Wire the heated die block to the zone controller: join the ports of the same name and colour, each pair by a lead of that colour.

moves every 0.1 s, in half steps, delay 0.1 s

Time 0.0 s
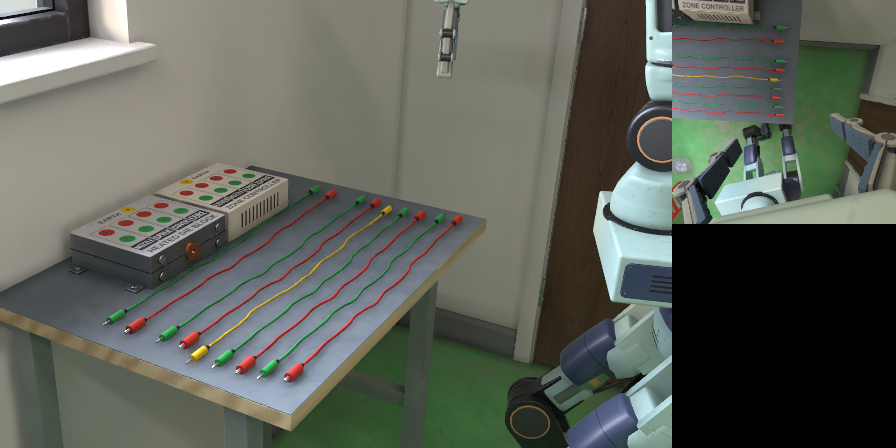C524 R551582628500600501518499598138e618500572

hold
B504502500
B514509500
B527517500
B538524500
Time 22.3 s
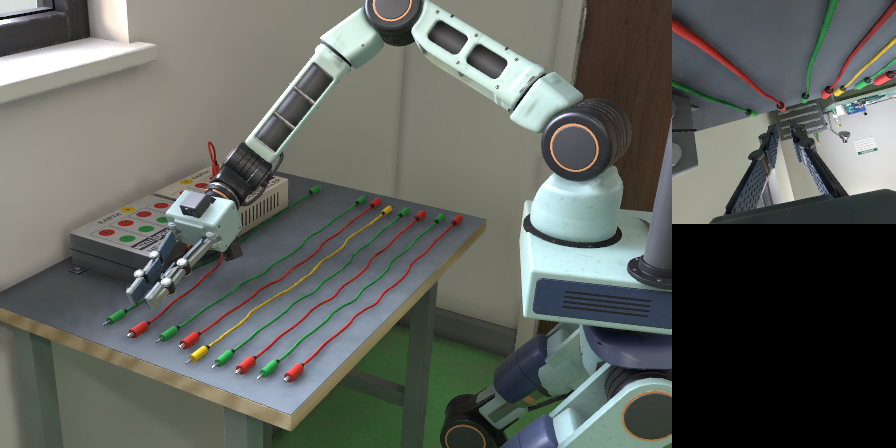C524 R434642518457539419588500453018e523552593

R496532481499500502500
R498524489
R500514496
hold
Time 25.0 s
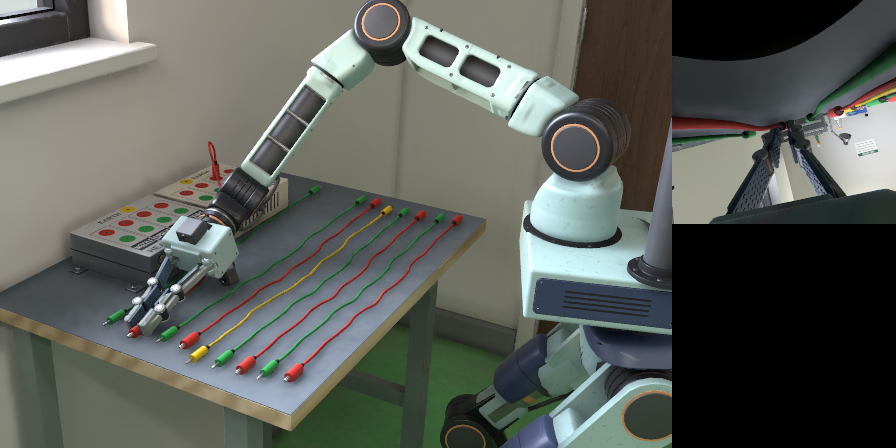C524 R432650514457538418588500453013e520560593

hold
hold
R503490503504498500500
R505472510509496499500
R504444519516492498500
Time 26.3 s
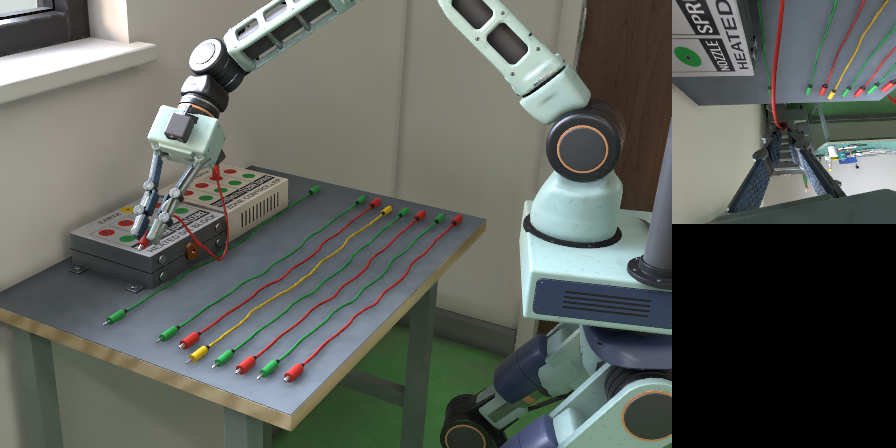C524 R433619532472572437595515474012e530528571

R491450567535486499500
R492460570535486499500
R491470572536486497500
R491480572536486497500
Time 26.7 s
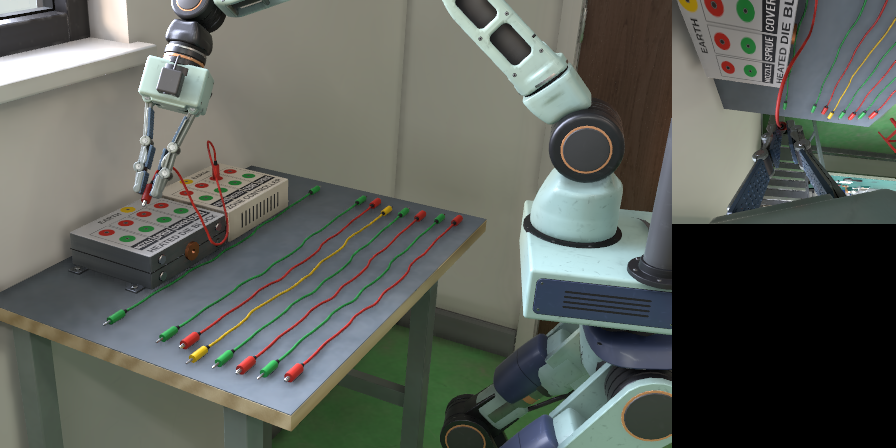C524 R431608546478587456598519489012e530527566

R491486572535486499500
R492492576535486499500
R492496576535484499500
R493500574535486499500
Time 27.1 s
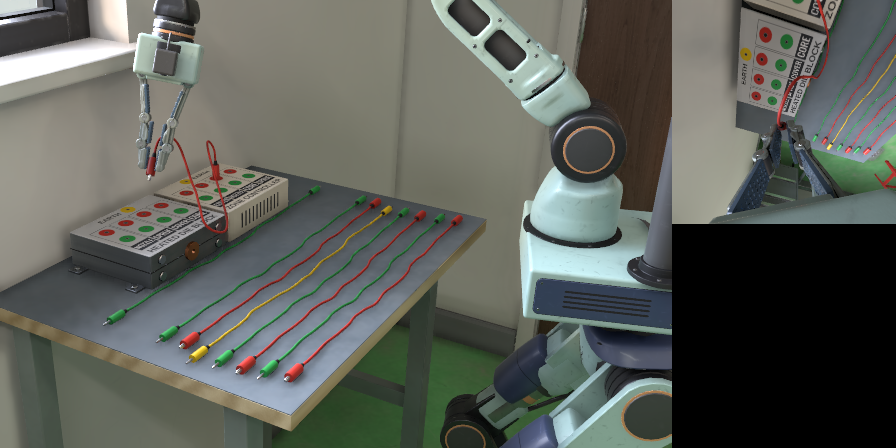C524 R429604563484596478598518504012e527530563

R495502575535486499500
R495504573535486499500
R495512573535486499500
R494528564537486499500
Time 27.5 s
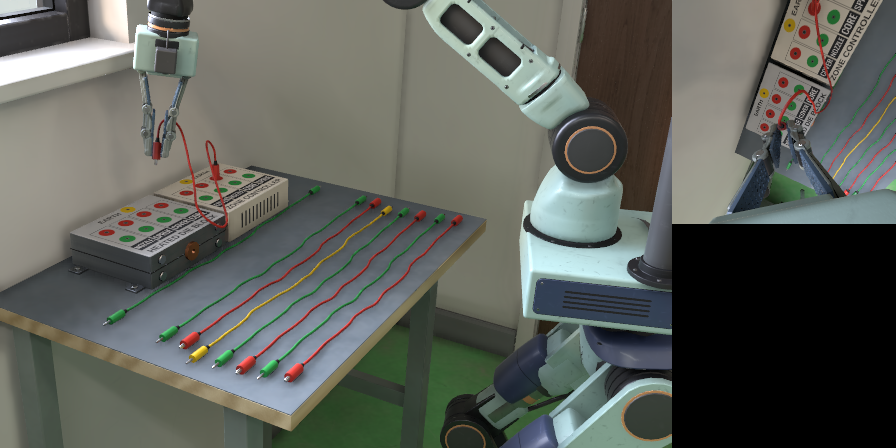C524 R428604581486599505597513521012e523534560

R494544555537486499500
R494560538533488498500
R495570524529488498500
R496570511522490500500
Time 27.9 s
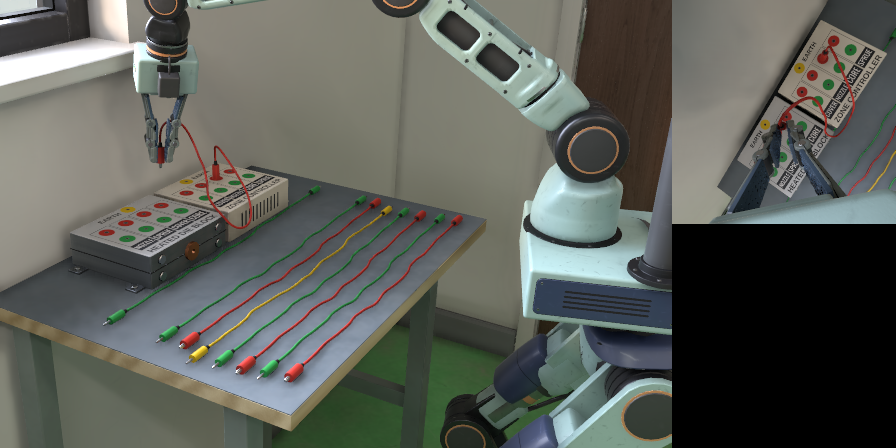C524 R427613592486596526595505531012e521535556

R499558504513496501500
R500538500
R500526500502500501500
R500514500
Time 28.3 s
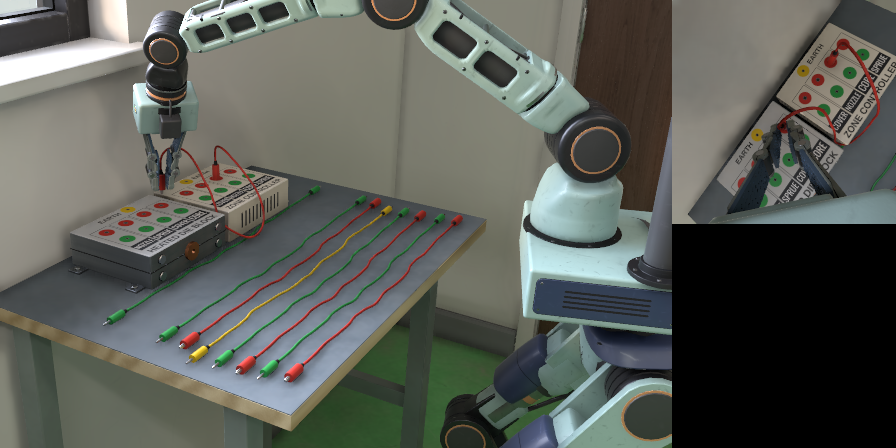C524 R426625593485592536593501536012e519538552

R501506498
hold
R500500500
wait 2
R497506497
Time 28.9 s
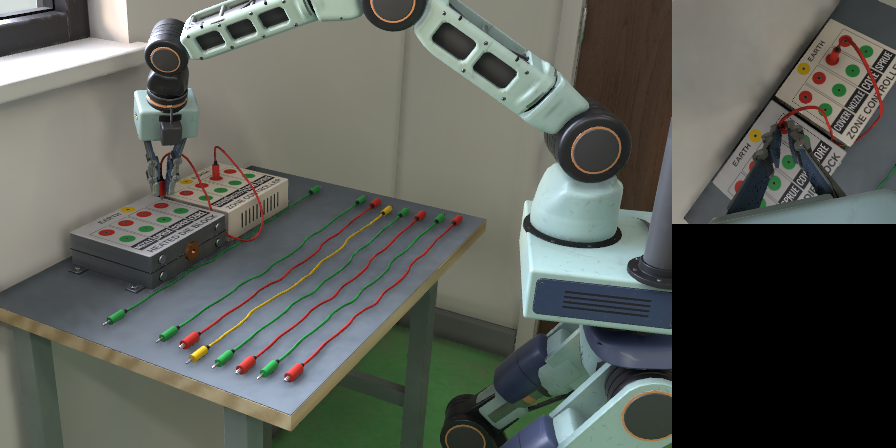C524 R426627593485592536593502536012e519538552

R496512494501500498500
R498514495
R498512499
R500514500
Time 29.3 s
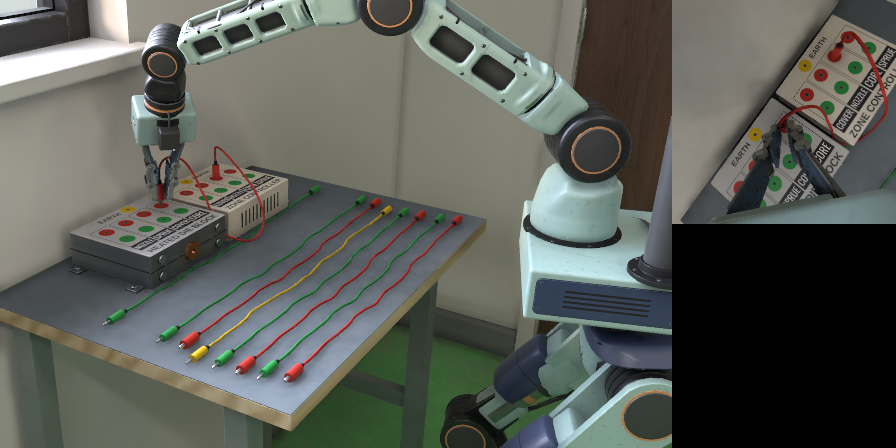C524 R425629592485592536593501536012e518540551

R500518500
R501520498
R501524498
R501530498
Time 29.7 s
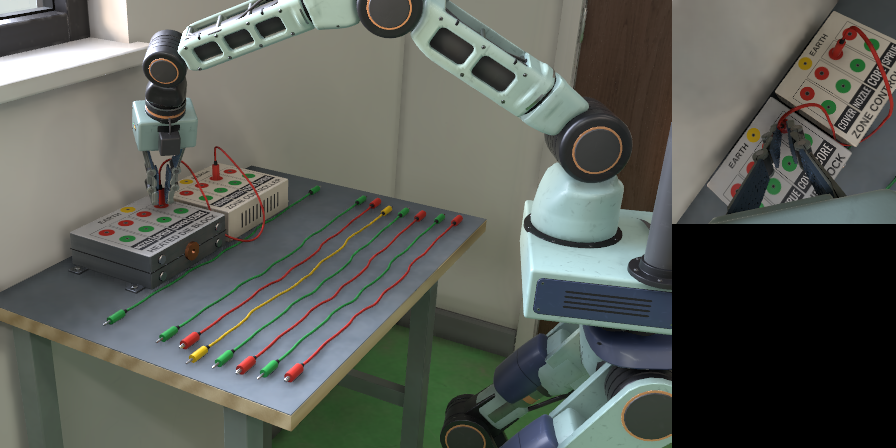C524 R425631592485592537593501536012e517540551

R501532496
R501530496
R501528496
R501514498
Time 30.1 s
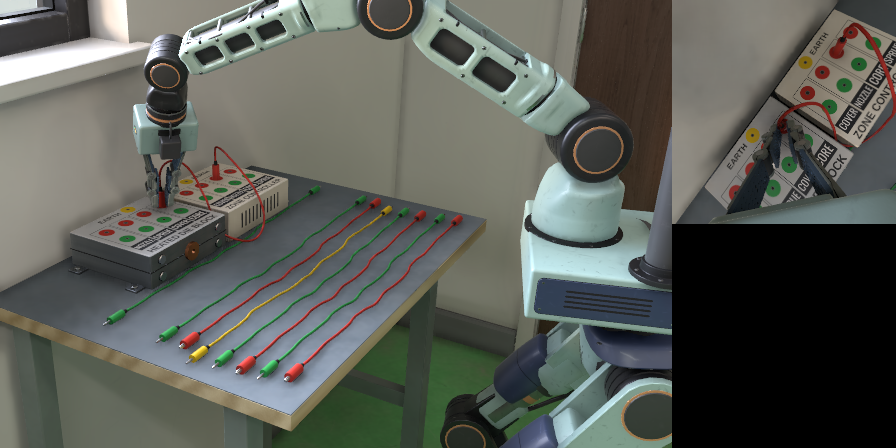C524 R425632592484591538593501536012e517541551

R500502500
R500500500
R500498500
hold
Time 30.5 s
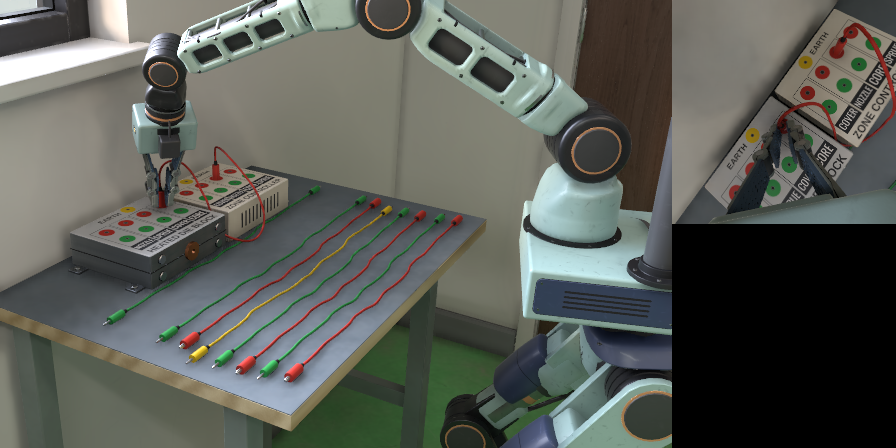C524 R425632592485592537593501536012e517541551

hold
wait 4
R500498500500500500510
R500498500500500500508
hold
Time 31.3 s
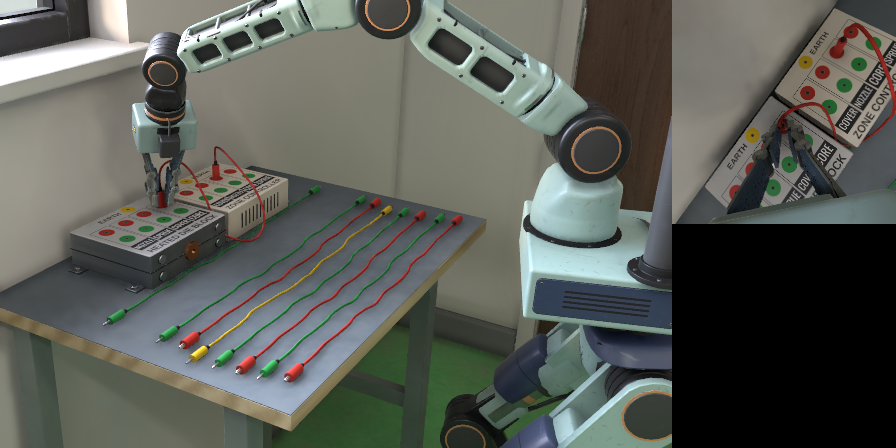C524 R425632592485592537593501536017e517541551

hold
R501494498
R503482493
R505460487
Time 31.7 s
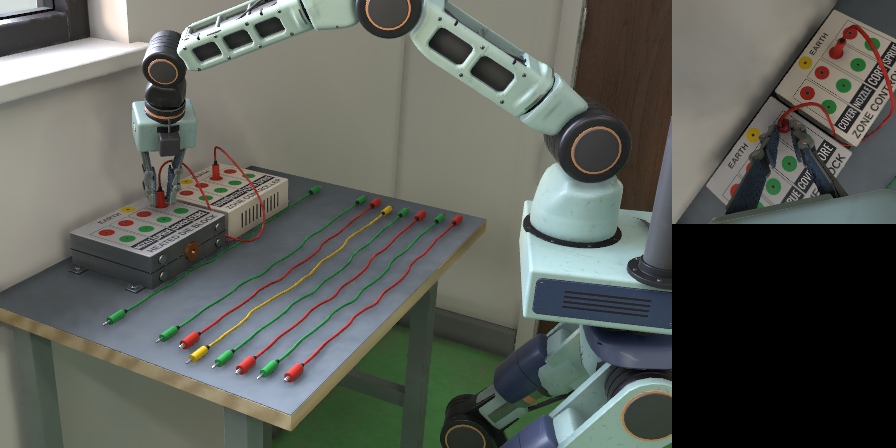C524 R425631592485592536593501536021e517540551

R507440481
R509428478
R509426478
R507436481
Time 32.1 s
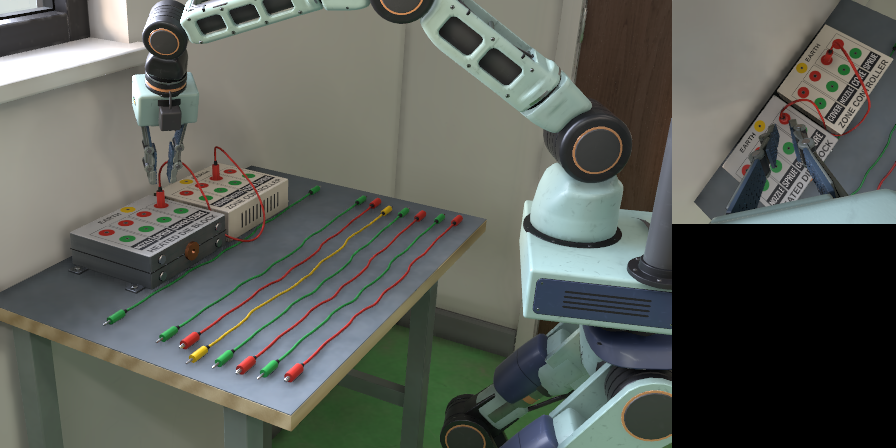C524 R427618588485592536593501536021e521535549

R506454485
R504474491
R501490498
hold
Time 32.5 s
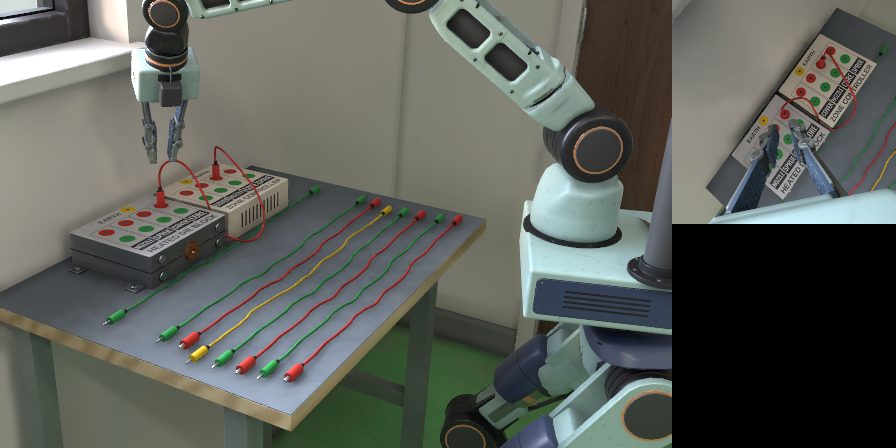C524 R428609585485592536593501536021e524531548

hold
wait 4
R500502500
hold
hold
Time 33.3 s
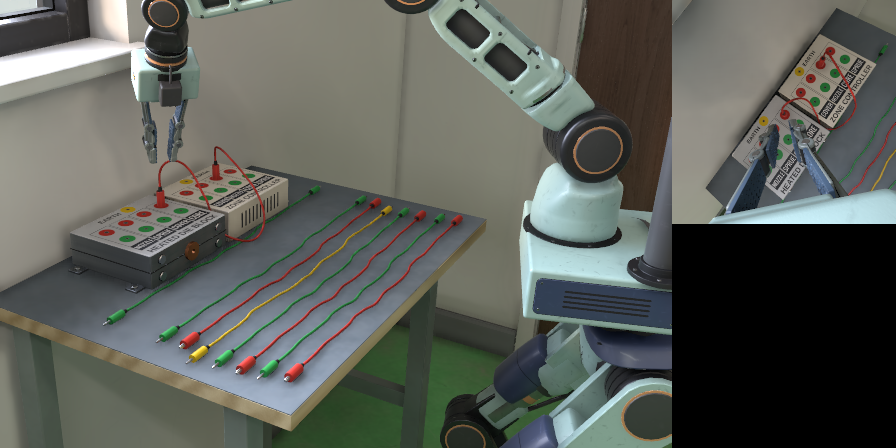C524 R428609585485592537593501536021e524531548

hold
R498500489496502500500
R499498476489506500500
R496498460482512502500
R496498443476516501500
